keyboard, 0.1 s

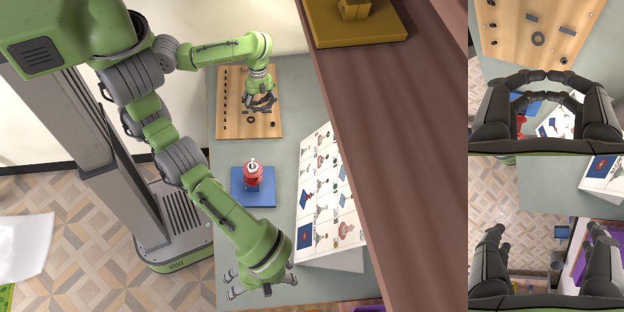R 20 800 165, 0 100 0, 98 0 20, 126, tips 18 -74 147, 18 74 147, -18 74 147, -18 -74 147. L 46 933 786, 5 99 -13, 96 -1 27, 0, tips 19 8 131, 18 -8 131, -18 -6 131, -18 7 130. Base. Camera 1062, -4 85 53, 100 5 0

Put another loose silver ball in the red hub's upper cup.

L> a3 r13 s25 i1 q2 x1
